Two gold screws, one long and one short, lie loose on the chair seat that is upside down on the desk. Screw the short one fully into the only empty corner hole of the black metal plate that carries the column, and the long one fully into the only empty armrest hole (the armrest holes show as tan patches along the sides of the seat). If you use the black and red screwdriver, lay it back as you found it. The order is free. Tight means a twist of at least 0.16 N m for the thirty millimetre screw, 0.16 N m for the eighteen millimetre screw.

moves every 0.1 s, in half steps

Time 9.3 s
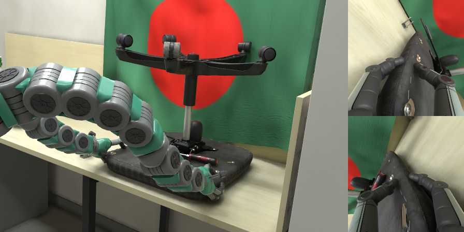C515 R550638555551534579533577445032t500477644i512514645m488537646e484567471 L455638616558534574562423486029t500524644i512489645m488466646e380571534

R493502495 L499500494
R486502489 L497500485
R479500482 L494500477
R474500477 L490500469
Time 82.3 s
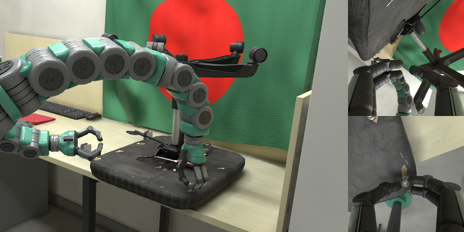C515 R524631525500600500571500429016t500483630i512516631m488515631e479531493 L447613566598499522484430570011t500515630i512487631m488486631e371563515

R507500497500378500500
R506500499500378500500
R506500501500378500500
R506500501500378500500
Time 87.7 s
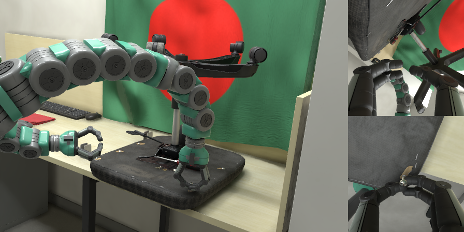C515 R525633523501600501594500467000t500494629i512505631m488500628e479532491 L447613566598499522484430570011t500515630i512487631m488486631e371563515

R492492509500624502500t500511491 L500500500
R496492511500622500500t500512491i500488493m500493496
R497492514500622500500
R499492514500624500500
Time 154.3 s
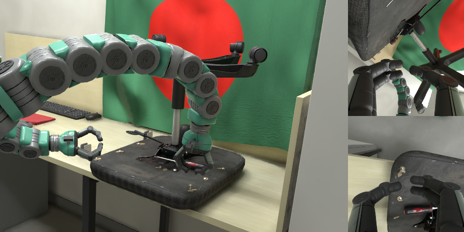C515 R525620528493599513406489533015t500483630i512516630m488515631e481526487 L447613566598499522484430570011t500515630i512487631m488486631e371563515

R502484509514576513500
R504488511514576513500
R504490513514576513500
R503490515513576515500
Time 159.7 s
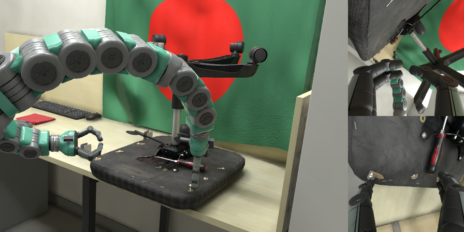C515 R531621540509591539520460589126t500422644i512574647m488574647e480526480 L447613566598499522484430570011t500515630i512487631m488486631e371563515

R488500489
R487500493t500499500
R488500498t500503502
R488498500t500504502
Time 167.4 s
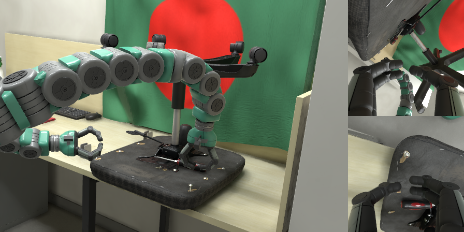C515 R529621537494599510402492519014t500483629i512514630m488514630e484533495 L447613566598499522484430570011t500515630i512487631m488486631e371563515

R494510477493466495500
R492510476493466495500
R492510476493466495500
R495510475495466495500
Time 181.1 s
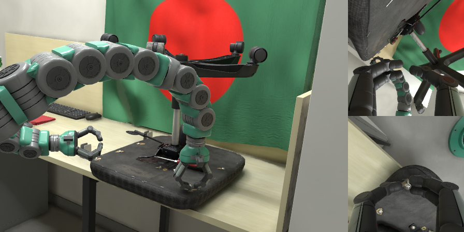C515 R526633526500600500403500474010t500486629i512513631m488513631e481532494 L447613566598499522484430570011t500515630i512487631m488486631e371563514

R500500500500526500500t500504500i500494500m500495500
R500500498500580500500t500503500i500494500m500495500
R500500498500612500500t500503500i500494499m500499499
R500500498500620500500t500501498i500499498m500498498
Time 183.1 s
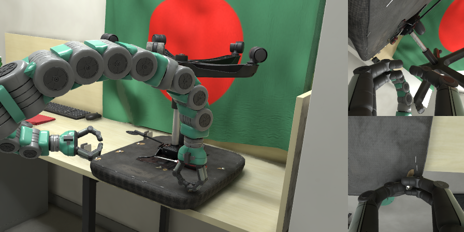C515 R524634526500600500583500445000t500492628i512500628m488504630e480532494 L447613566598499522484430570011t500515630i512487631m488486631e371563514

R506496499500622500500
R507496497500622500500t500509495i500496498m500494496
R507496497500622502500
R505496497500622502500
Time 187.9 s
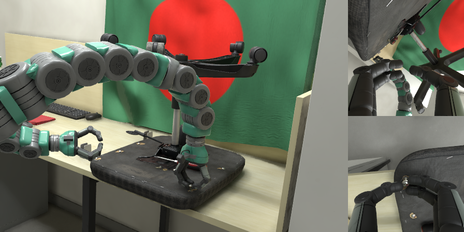C515 R526633527500600499419500559004t500487629i512511631m488505629e480533495 L447613566598499522484430570011t500515630i512487631m488486631e371563514

Rt500509495m500495497
Rt500508496i500490495m500496498
R500500502500512500500m500497499
R500500500500554500500t500508497i500489495
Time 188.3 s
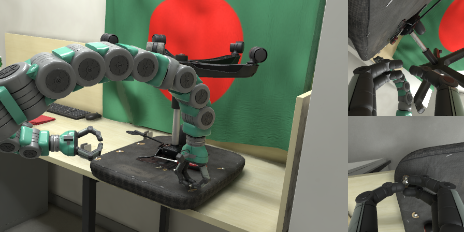C515 R526633527500600499421500561000t500489628i512511631m488501626e480533495 L447613566598499522484430570011t500515630i512487631m488486631e371563514

R503502496500598498500
R503502496500622498500
R501502496502628500500
R501502494502626500500
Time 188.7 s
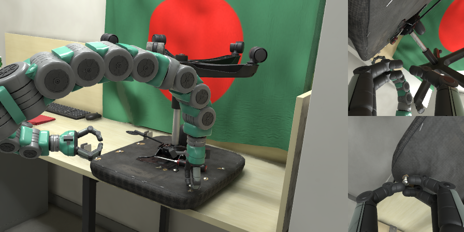C515 R526632526500600500497500600000t500490628i512511631m488500626e480533494 L447613566598499522484430570011t500515630i512487631m488486631e371563514

R499502494500616500500
R498502498500574500500i500488493
R500502500500532500500
hold
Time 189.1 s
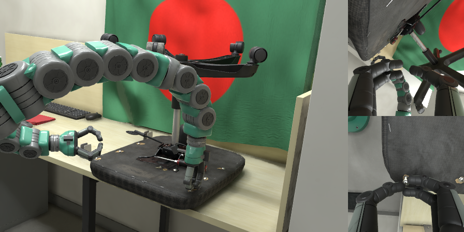C515 R526632525500600500540500592000t500490628i512511631m488500626e480532493 L447613566598499522484430570011t500515630i512487631m488486631e371563514

hold
R500504500500546500500
R498504498500594500500
R496504497500620500500
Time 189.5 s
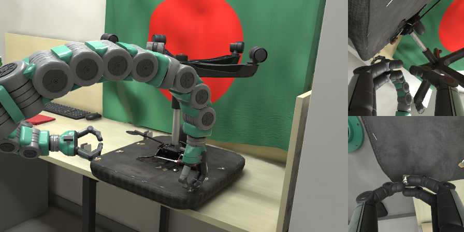C515 R526632525500600500573500568000t500490628i512510631m488500626e480532493 L447613566598499522484430570011t500515630i512487631m488486631e371563514

R496506497500622498500
R494508497500622500500t500505497i500494498m500501501
R494508497500622500500
R494510499500624500500t500507497i500493498m500499500
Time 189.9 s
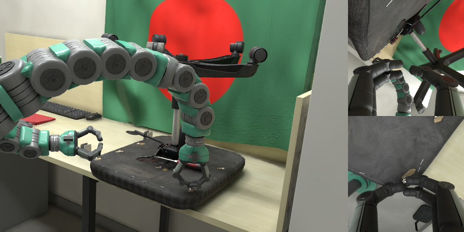C515 R525632524500600500599500489000t500490628i512508629m488501627e479531492 L447613566598499522484430570011t500515630i512487631m488486631e371563514

R494510499500622500500
R494510501500622500500t500508496i500492497m500498499
R493510503500622502500
R495510503500622502500
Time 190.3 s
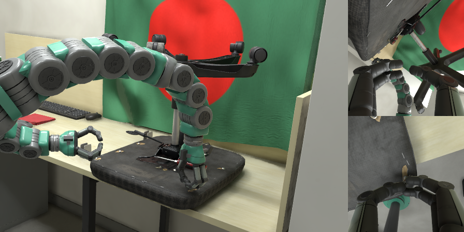C515 R524632525501600501557500418000t500491628i512508629m488500627e478531492 L447613566598499522484430570011t500515630i512487631m488486631e371563514

R495510503500624502500
R495510503498624502500
R497510504500622502500
R497512504500604500500
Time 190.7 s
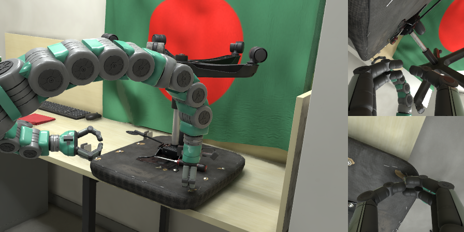C515 R524632526500600500476501403000t500491628i512508629m488500627e478532493 L447613566598499522484430570011t500515630i512487631m488486631e371563514

R498510502500562500500
hold
hold
R500500500500500500500
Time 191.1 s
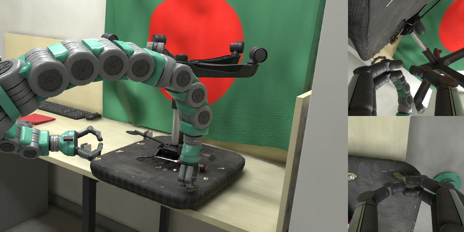C515 R524632526501600500459500409000t500491628i512508629m488500627e478532494 L447613566598499522484430570011t500515630i512487631m488486631e371563514

hold
Rt500509495i500491496m500497499
Rt500506496i500492496m500499500
R500500500t500503498i500494498m500501501
Rt500501499i500496499m500502502
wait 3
R498506500t500501499i500498499
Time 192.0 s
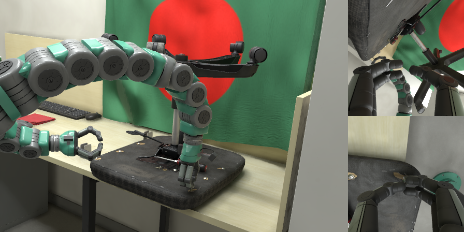C515 R524631526501600500459500409000t500491629i512507630m488502629e478532494 L447613566598499522484430570011t500515630i512487631m488486631e371563514

R498512500500490500500t500501500i500499500
R496512497498450502500t500499500i500501500m500501500
R497510495498408502500t500498501i500502501m500502500
R499510494500384502500t500497501i500503501m500503500
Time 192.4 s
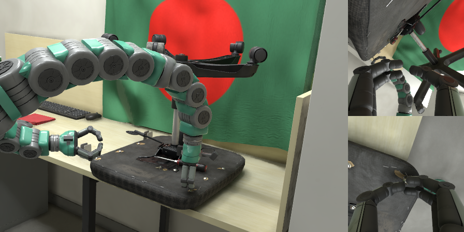C515 R523632526501600500490500400000t500490628i512509629m488503629e478531494 L447613566598499522484430570011t500515630i512487631m488486631e371563514

R502510492500378502500t500497501i500503501m500503500
R502510492500378500500t500492501i500507501m500510500
R503508494500378500500t500492501i500507501m500510501
R503502496500378500500t500493501i500506501
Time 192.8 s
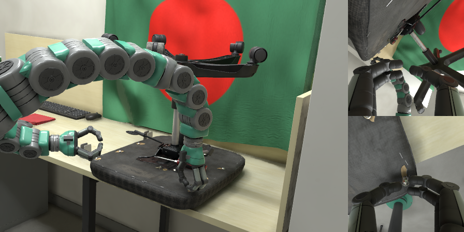C515 R524633525501600500561500420011t500484629i512514630m488509629e479532493 L447613566598499522484430570011t500515630i512487631m488486631e371563514

R505500497498378500500t500500501i500501500m500504501
R507500497498378500500t500503500i500499500m500502501
R506500499500378502500
R506500501500380502500
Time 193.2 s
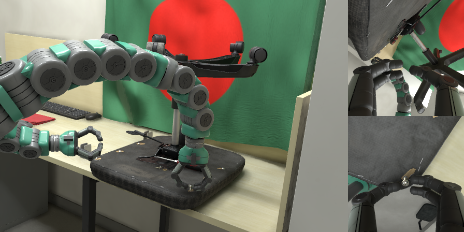C515 R525633524500600500600500505016t500483629i512516630m488515631e480532493 L447613566598499522484430570011t500515630i512487631m488486631e371563514

R506500503500380500500
R505500505500380500500
R505498505500378500500
R503498505500378500500
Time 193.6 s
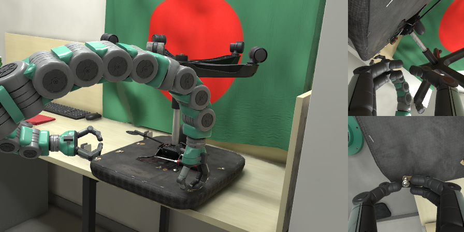C515 R526633525500600500562500578015t500483629i512516630m488515631e480533494 L447613566598499522484430570011t500515630i512487631m488486631e371563514

R503498507500378500500
R501500506500378500500
R499500506500376500500
R497498506500374500500
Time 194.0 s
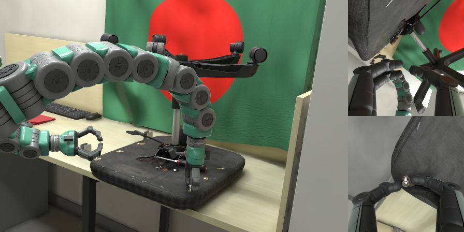C515 R526633526500600500480500598015t500483629i512516630m488515631e480533494 L447613566598499522484430570011t500515630i512487631m488486631e371563514

R497498506500374500500
R497500506500374500500t500504500i500496500m500496500
R495500503500374500500t500505500i500495500m500495500
R494500501500372500500i500495500m500495500
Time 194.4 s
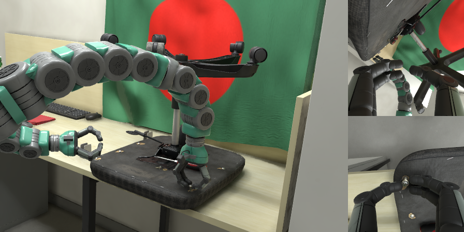C515 R525633527500600500411500546010t500486629i512513631m488512631e480533495 L447613566598499522484430570011t500515630i512487631m488486631e371563514

R494500501500374500500t500499500i500495500m500495500
R494500501498388500500i500498500m500495500
R496500499498432500500i500500499m500495500
R500500500500486500500t500503499i500498499m500499499
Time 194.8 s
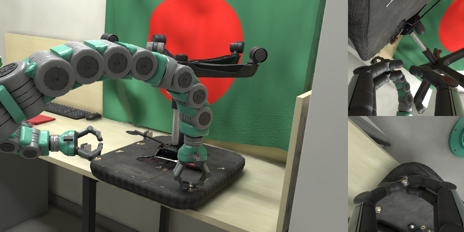C515 R524633527501600499403501475007t500485630i512511631m488507631e479532495 L447613566598499522484430570011t500515630i512487631m488486631e371563514

R502502500502550500500t500507496i500495497m500498497
R504502501500596500500t500509495i500492496m500496496
R506500499500620500500i500492496
R506500499500626500500t500508496i500492496m500496498
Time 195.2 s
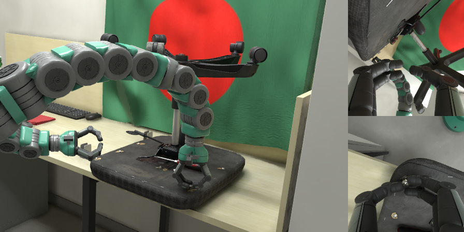C515 R525633527500600500402500518002t500488628i512510630m488504628e480533495 L447613566598499522484430570011t500515630i512487631m488486631e371563514

R505500497500628500500t500507497i500492496
R505500497500626500500m500499500
R503500494500628498500i500491496
R501500494500628498500
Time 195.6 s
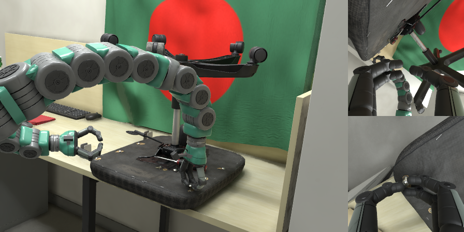C515 R526633526500600500452500588000t500489628i512510630m488501627e480533495 L447613566598499522484430570011t500515630i512487631m488486631e371563514

R501500494500626500500t500505498i500492496m500501501
R501502496502622500500t500506497i500491495m500499500
R499502496500622498500
R497500495500622500500
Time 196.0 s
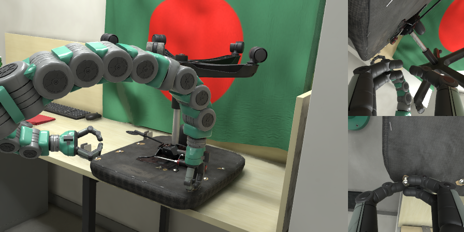C515 R526633525500600500547500588000t500489628i512511631m488501627e480533493 L447613566598499522484430570011t500515630i512487631m488486631e371563514

R497500495500622500500
R496500497500620500500
R496500497500622498500t500504498i500492496m500502501
R496500499500622498500t500502500i500493497m500503502
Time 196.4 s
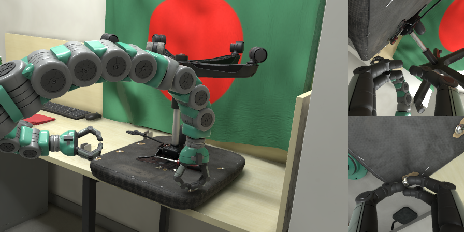C515 R525633524500600500597500523000t500489628i512510631m488501627e480532493 L447613566598499522484430570011t500515630i512487631m488486631e371563514

R494502499500622500500t500504499i500493496m500502501
R494502501500622500500t500505498i500492496
R494502501500622500500
R495502503500622500500t500502499i500495497m500502501
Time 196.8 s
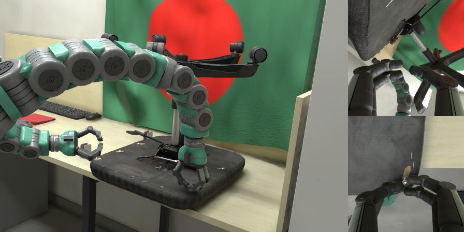C515 R524633524501600500581499441002t500488629i512510631m488503628e479532493 L447613566598499522484430570011t500515630i512487631m488486631e371563514

R495502503500622500500
R497502506500622500500
R499502506500622500500t500502499i500497498
R501500506500622500500t500501500i500499500m500499500
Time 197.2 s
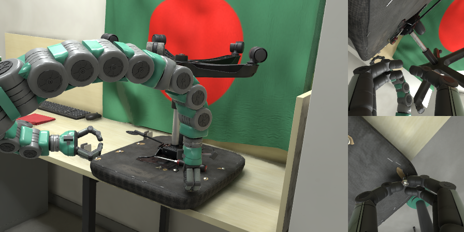C515 R523633525500600500508500400003t500487630i512510630m488504629e478533494 L447613566598499522484430570011t500515630i512487631m488486631e371563514

R501500506500606498500t500499500i500501501m500500499
R500500502500564498500i500501500m500501499
R498500500500508500500t500498499i500502499m500502499
R499500496500446500500t500498499i500503499m500503500
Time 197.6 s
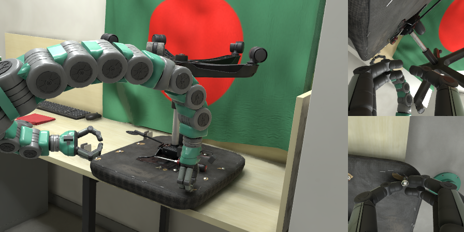C515 R523633526501600500463500407006t500485630i512512631m488505628e477533494 L447613566598499522484430570011t500515630i512487631m488486631e371563514

R501500494500400500500t500496500i500504500m500509502
R501500494500382500500t500497500m500509502
R503500494500380502500t500499500
R503500496500378502500t500501500m500504501
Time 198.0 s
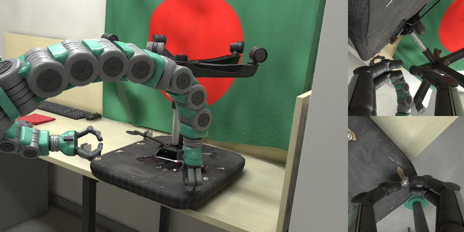C515 R524633525500600500536500407016t500482629i512516631m488513630e478532493 L447613566598499522484430570011t500515630i512487631m488486631e371563514

R505500495500378500500
R505500497500378500500
R505500497500380500500
R506500499500380500500
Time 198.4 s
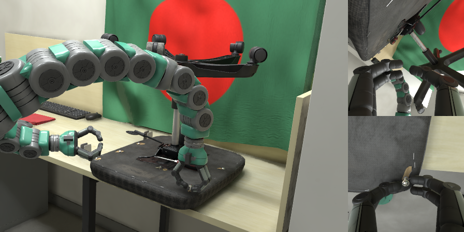C515 R524633524500600500594500467015t500483629i512516631m488515630e479532493 L447613566598499522484430570011t500515630i512487631m488486631e371563514

R506500499500378500500
R506500503500378500500
R506500503500378500500
R506500503500380500500
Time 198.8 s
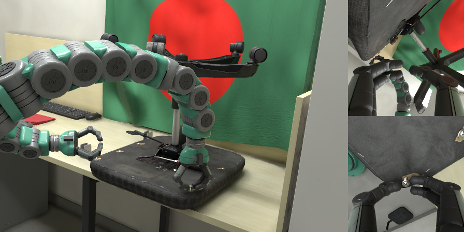C515 R526633524500600500587500549015t500483629i512516631m488515630e480533493 L447613566598499522484430570011t500515630i512487631m488486631e371563514

R505500505500378500500
R503498507500380500500
R501498506500380500500
R501498506500378500500
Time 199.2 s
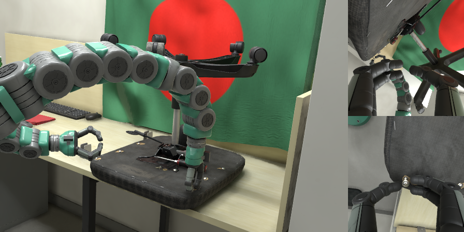C515 R526633526500600500520500598015t500483629i512516631m488515630e480533494 L447613566598499522484430570011t500515630i512487631m488486631e371563514

R499500506500376500500
R497500506500374500500
R495500505498372500500
R495500505500372500500t500506500i500495500m500495500
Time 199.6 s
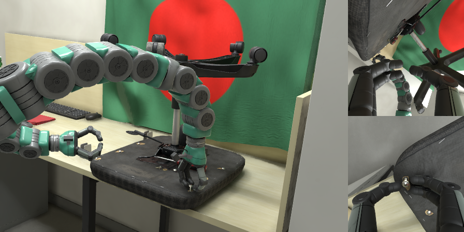C515 R526633527500600500436500577015t500483630i512516631m488515630e480533495 L447613566598499522484430570011t500515630i512487631m488486631e371563514

R495500503500372500500
R496500501500374500500t500501500i500495500m500495500
R494500501500376500500t500498499i500495499m500495500
R494500499500396500500t500498499i500499499m500495500
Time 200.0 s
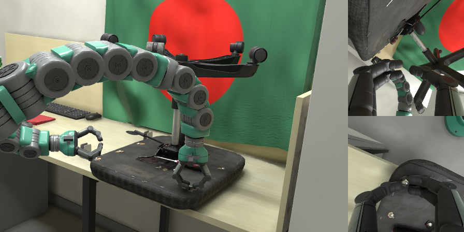C515 R525633527500600500400500499008t500485630i512511631m488510630e480533495 L447613566598499522484430570011t500515630i512487631m488486631e371563514

R496500499500442500500m500495500
Rt500502499i500498499m500500499
R500500500t500504498i500496498m500500498
Rt500505498i500495498m500500499
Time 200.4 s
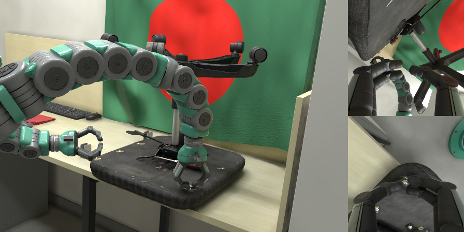C515 R524633527500600500403500474006t500486629i512511631m488507629e479532495 L447613566598499522484430570011t500515630i512487631m488486631e371563514

Rm500499499
Ri500495498m500498500
R500500500500518500500
R502500500500560500500t500504499i500494498
R506500501500600500500t500505498m500499499
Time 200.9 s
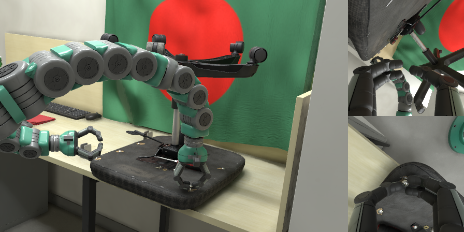C515 R524633527500600500401500483004t500487629i512510631m488505629e480532495 L447613566598499522484430570011t500515630i512487631m488486631e371563514

R506500499500620500500m500499500
R507500497500626500500i500494497m500498500
R507498497500628500500t500506497i500493496m500498499
R505498497500628498500i500492496m500498499
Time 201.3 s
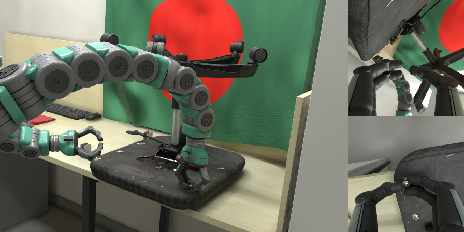C515 R526634526500600500429500571002t500488629i512510631m488503629e480534495 L447613566598499522484430570011t500515630i512487631m488486631e371563514

R503498496500626498500t500507497i500492495m500498499
R503496496500626500500t500505498
R503496496500624500500t500506496m500499499
R501496496500622498500t500507495m500499499
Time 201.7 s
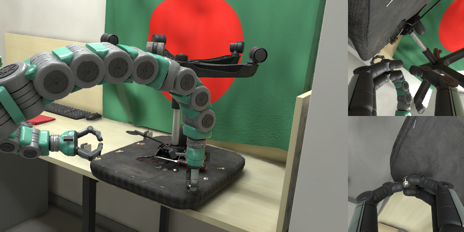C515 R526634525500600499510501599000t500489629i512508631m488502628e480534494 L447613566598499522484430570011t500515630i512487631m488486631e371563514

R501494496500622498500
R501494496502622500500t500508495i500491495m500497499
R499494496502622500500t500508496
R498494498500622500500
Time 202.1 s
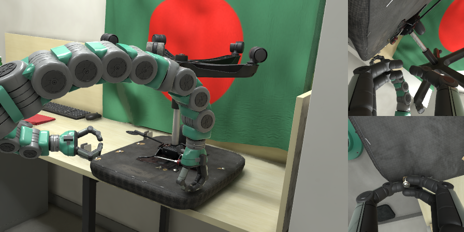C515 R526634525500600500575500566000t500489629i512508631m488500627e480533493 L447613566598499522484430570011t500515630i512487631m488486631e371563514

R498494498500622500500
R498496498500622500500
R496496499500622500500
R496496499500622500500
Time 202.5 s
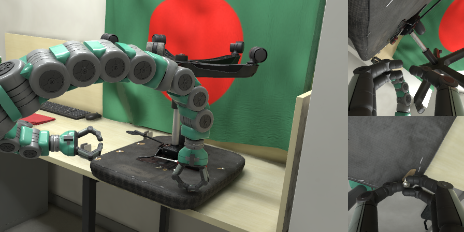C515 R525634524500600500599500486000t500489629i512508632m488500627e479533493 L447613566598499522484430570011t500515630i512487631m488486631e371563514

R496496499500622500500
R496496499500622500500
R498496502500622500500
R498496502500622500500e502494502
